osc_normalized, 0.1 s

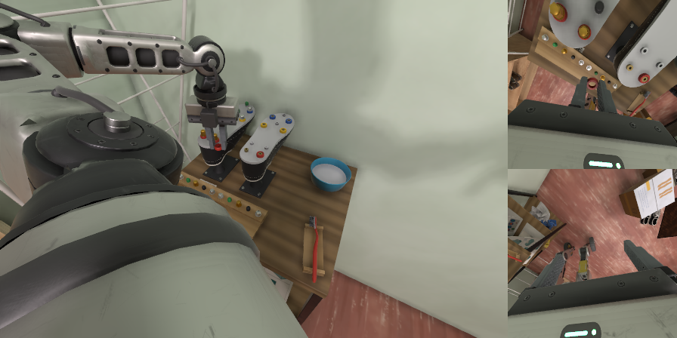R 379 -270 263, 0 0 -100, 0 -100 0, 110. L 237 488 200, 0 0 -100, 78 -62 0, 20. Base. Head 58 44. Camera 84 69 530, 38 61 -69, 85 -53 0

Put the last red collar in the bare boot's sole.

[0.000, 0.000, 0.000, 0.000, 0.000, 0.000, -1.00, 0.131, -0.024, 0.014, 0.000, 0.000, 0.000, 1.00, 0.000, 0.000, 0.000, 0.000, 0.000]
